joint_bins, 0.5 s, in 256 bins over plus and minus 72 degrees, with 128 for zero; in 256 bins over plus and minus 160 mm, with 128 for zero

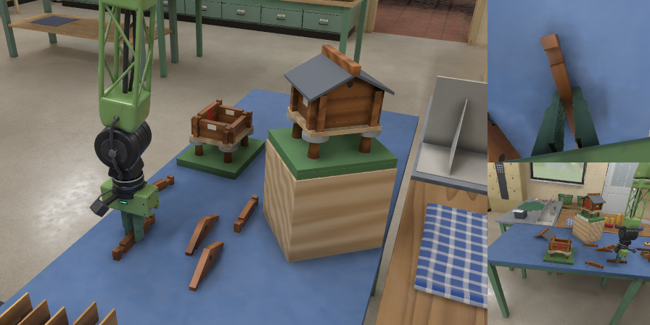R joints 14 56 131 0 -8 -80, 627 -141 2, 0 0 -100, -91 41 0, 13. Torso joints 782. Base. Camera 808 -998 676, 5 87 -49, 100 -5 2

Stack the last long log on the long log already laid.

124 115 126 129 143 132 0 128 128 128 128
